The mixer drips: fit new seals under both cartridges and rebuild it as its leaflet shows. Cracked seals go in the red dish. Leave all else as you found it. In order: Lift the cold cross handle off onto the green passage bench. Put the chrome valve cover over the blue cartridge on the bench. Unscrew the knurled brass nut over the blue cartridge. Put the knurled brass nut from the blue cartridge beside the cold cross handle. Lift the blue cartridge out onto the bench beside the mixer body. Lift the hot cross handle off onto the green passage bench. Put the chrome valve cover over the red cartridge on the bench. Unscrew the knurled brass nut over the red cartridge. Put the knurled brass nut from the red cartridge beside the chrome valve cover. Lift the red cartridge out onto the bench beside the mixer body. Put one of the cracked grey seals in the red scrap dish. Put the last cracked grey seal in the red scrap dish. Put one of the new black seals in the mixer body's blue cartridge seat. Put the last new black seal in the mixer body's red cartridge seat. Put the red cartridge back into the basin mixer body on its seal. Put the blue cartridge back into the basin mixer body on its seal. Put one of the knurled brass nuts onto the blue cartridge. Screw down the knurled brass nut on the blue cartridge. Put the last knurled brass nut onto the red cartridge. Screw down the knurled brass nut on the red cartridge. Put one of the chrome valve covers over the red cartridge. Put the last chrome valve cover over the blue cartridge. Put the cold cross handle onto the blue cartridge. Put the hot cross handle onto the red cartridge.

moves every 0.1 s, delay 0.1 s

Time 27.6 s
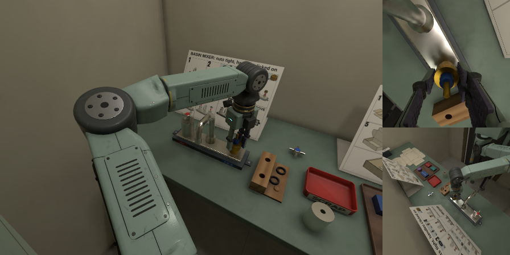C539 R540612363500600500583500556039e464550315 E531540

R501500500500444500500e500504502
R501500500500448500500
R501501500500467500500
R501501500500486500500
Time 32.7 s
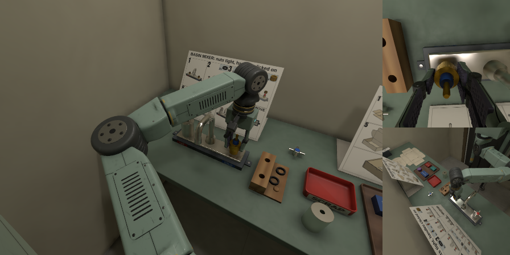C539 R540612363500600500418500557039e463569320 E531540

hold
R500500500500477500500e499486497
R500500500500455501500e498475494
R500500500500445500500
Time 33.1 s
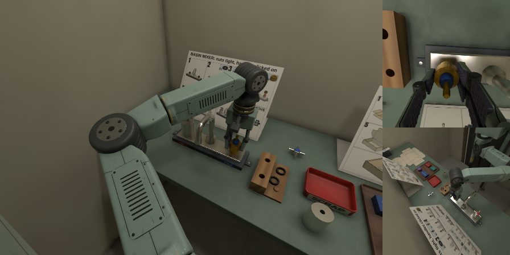C539 R541612363500600500408500539039e463567319 E531540

R500500500500443501500
R500500500500445501500
R499500500500443500500
R499500500500443500500
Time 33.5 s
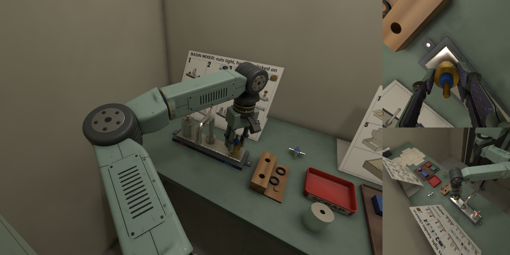C539 R541612363500600500408500461039e463560318 E531540

R499500500500443500500
R499500500500443500500e501492498
R499500500500444500500
R499500499500444500500
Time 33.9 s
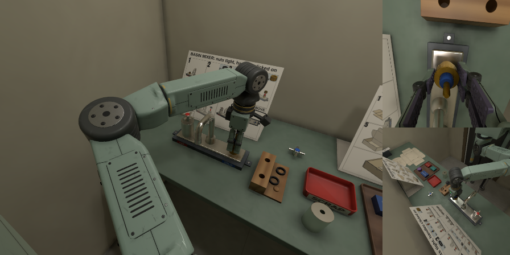C539 R541612364500600500465500406039e463556317 E531540

R499500499500444500500
R499500499500444500500
R499500499500443500500e502491498
R500500499499443500500e501496499
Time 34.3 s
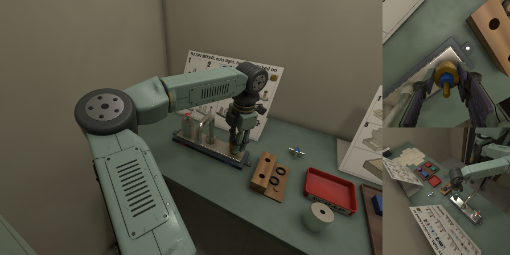C539 R540612364500600500543500410039e464551315 E531540

R500500499499444500500e499506502
R500500499500445500500
R500500499500444500500e499504501
R500500499500443500500e499504501
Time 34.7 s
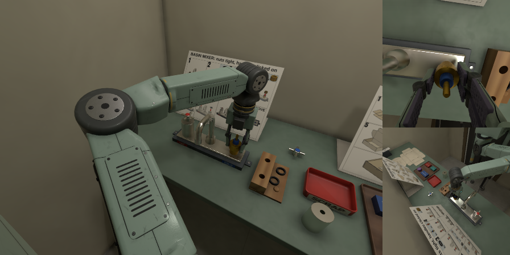C539 R540612364500600501595500469039e464550315 E531540

R500500499500445500500
R500500499500445500500e500498499
R500500499500444500500e500503501
R500500499500443499500
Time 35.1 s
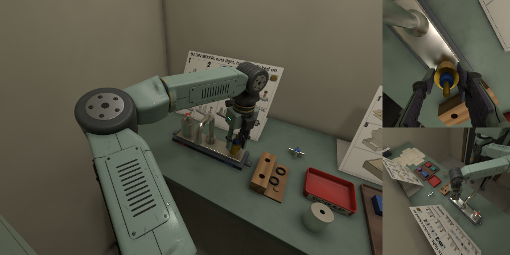C539 R540612364500600500588500547039e464550315 E531540

R501500500500444499500e499504501
R501500500500443500500
R501500500500447500500e501497499
R500500500500466500500
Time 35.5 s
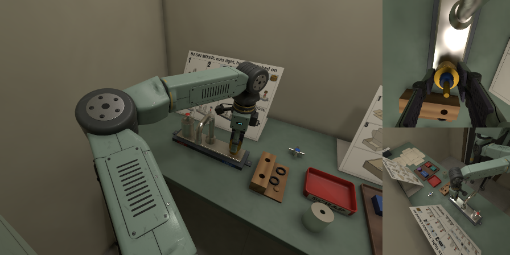C539 R540612363500600500528500596039e464551315 E531540

hold
hold
hold
R500500500500500500515
R500500500500500500509
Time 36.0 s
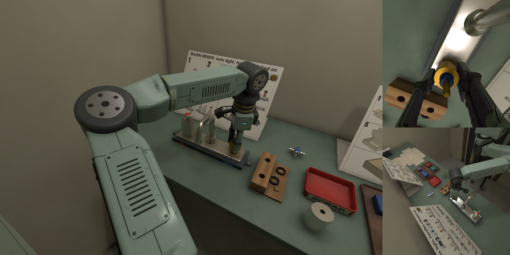C539 R540612363500600500508500600039e464549315 E531540

hold
hold
R500501500500512500500
R500501500500533500500
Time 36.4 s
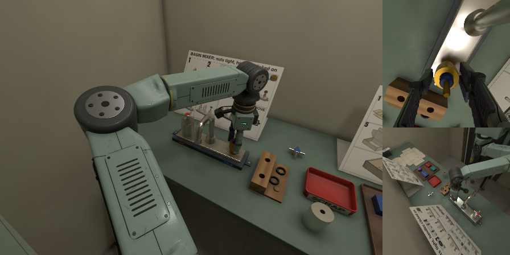C539 R540612363500600500508500600048e464549315 E531540

R500500500500549500500
R501499500500556500500
R500500500500556500500
R500500500500557500500
